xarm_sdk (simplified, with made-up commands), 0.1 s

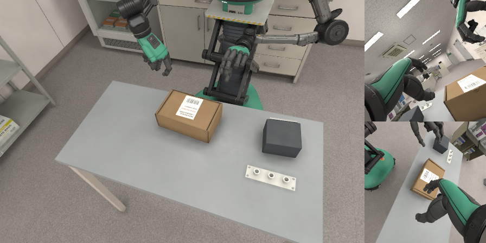R 524 -149 212, -3 -34 -94, 9 94 -34, 70, tips 15 4 124, 24 89 125, 6 90 125, -10 40 66, -22 39 59. L 453 97 181, 86 0 -50, -50 0 -86, 70, tips 15 -4 124, 24 -89 126, 6 -89 126, -10 -40 66, -22 -39 60. Base. Camera 1054 270 747, -50 -32 -80, -43 90 -9
right.set_servo_cartesian([523.9, -148.8, 212.5, -159.9, 0.2, 174.8])
right.set_gripper_position(624)
right.move_thumb(14.8, 4.1, 124.1)
right.move_index(23.7, 89.3, 125.0)
right.move_middle(6.4, 89.7, 125.1)
right.move_ring(-9.6, 39.7, 66.2)
right.move_little(-21.5, 38.8, 59.4)
left.set_servo_cartesian([453.0, 97.2, 180.8, -120.2, -0.2, -89.9])
left.set_gripper_position(619)
left.move_thumb(14.7, -4.3, 124.4)
left.move_index(24.0, -89.3, 125.7)
left.move_middle(6.2, -89.1, 125.6)
left.move_ring(-10.0, -40.3, 66.0)
left.move_little(-21.6, -38.8, 59.5)
base.move(0.0, 0.0, 0.0)

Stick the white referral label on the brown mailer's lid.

right.set_servo_cartesian([524.1, -151.3, 213.8, -159.7, 0.0, 174.8])
right.set_gripper_position(621)
right.move_thumb(14.9, 3.9, 124.1)
right.move_index(23.6, 89.1, 125.0)
right.move_middle(6.1, 90.0, 124.6)
right.move_ring(-9.7, 40.4, 65.5)
right.move_little(-21.4, 38.8, 59.4)
left.set_servo_cartesian([453.2, 97.4, 180.4, -120.3, -0.2, -89.9])
left.set_gripper_position(618)
left.move_thumb(14.8, -4.4, 124.4)
left.move_index(24.0, -89.6, 125.6)
left.move_middle(6.2, -89.3, 125.6)
left.move_ring(-10.0, -40.4, 65.6)
left.move_little(-21.3, -38.7, 59.5)
base.move(0.2, 0.0, 0.0)
